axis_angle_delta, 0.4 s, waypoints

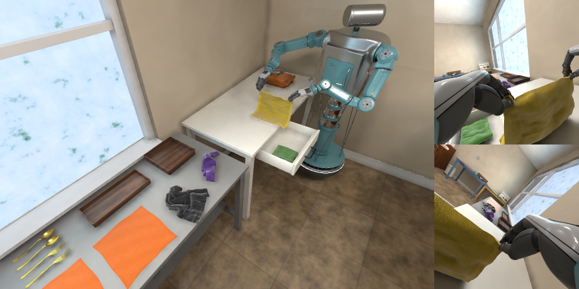R 589 -276 985, 38 8 -92, 90 18 39, 0, tips 19 45 122, 21 56 126, 5 51 123. L 516 -47 977, 42 -57 -71, -90 -18 -39, 0, tips 16 -47 121, 22 -54 125, 4 -53 124. Base. Camera 1660 834 1759, -40 -65 -65, -83 55 -4

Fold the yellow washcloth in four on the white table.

right position: -4.1 -1.4 -3.6; rotation: 0.06 0.14 0.99 1.7; thumb: 0.3 3.2 -2.0; index: -0.2 -2.8 -1.4; middle: 0.1 -0.8 -0.5
left position: -3.9 -1.4 -3.4; rotation: 0.13 -0.01 0.99 1.7; thumb: 0.4 -3.0 -1.8; index: -0.3 2.5 -1.3; middle: 0.1 1.0 -0.6
base: 0.0 0.0 0.0
